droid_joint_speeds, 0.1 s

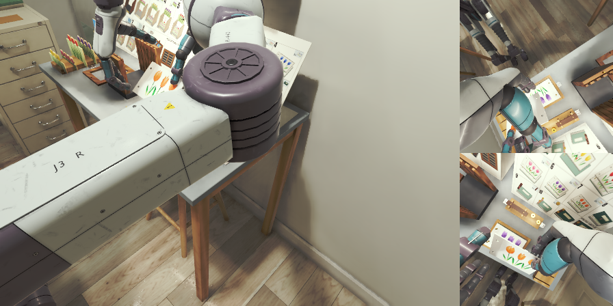R joints 135 6 -90 69 108 -99 57, 710 167 179, -73 -9 -67, 67 10 -74, 0, tips 21 48 153, 34 66 154, 9 67 154. L joints 145 61 -94 120 103 -96 -113, 645 278 205, 64 8 -77, 76 10 64, 119, tips 22 14 152, 30 -129 154, 6 -130 154. Torso joints 293. Base. Camera 369 -446 578, 48 54 -69, 78 -62 6

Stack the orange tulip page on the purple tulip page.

[-0.05, 0.00, -0.02, 0.01, -0.02, 0.03, 0.00, 1.00, 0.000, 0.000, 0.000, 0.000, 0.000, 0.000, 0.000, 0.000, 0.000, -0.13, -0.11, -0.12, 0.05, -0.14, 0.10, 0.13, 0.00, 0.000, 0.000, 0.000, 0.000, 0.000, 0.000, 0.000, 0.000, 0.000, 0.031, 0.000, 0.000, 0.00]
